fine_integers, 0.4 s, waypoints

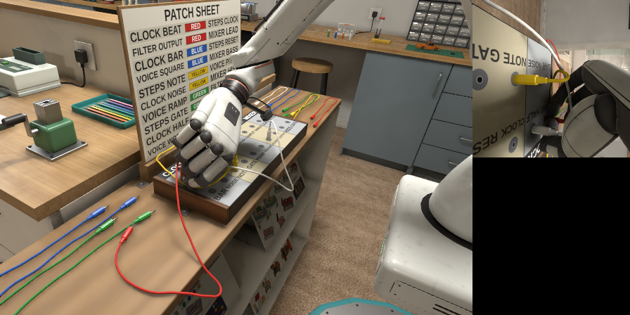R 581 158 48, 54 46 -71, -65 76 0, 0, tips 24 54 154, 28 80 157, 9 62 95, -14 58 84, -31 58 75. Base. Camera 234 579 421, 40 -76 -51, -87 -50 6
58147,15814,4809,-8187,22394,3407,0,2362,5430,15379,2811,7967,15682,940,6206,9516,-1390,5823,8388,-3099,5808,7480,0,0,0

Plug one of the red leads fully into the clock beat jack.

58144,15818,4680,-8227,22458,3378,896,2427,4545,15425,2571,8779,15615,865,6275,10759,-1395,5733,9291,-3054,5669,8166,-2,-7,0
